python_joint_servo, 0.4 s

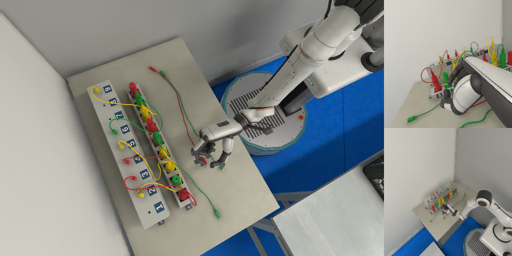R joints -18 48 121 30 -75 74, 703 223 106, 58 60 -55, 80 -53 27, 8, tips 25 46 155, 25 88 157, 9 62 105, -14 57 93, -30 56 84. Torso joints 580. Base. Camera 849 273 891, -20 -25 -95, -89 45 7
arm.servo_j([-0.320, 0.840, 2.116, 0.530, -1.303, 1.295])
arm.gripper.move(0.008)
arm.move_thumb(0.025, 0.046, 0.155)
arm.move_index(0.025, 0.088, 0.157)
arm.move_middle(0.009, 0.062, 0.105)
arm.move_ring(-0.014, 0.057, 0.093)
arm.move_little(-0.030, 0.056, 0.084)
torso.move(0.580)
base.move(0.000, 0.000, 0.000)

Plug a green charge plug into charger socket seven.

arm.servo_j([-0.354, 0.804, 2.010, 0.141, -0.920, 1.081])
arm.move_thumb(0.025, 0.046, 0.154)
arm.move_index(0.025, 0.088, 0.156)
arm.move_middle(0.008, 0.062, 0.105)
arm.move_ring(-0.014, 0.058, 0.093)
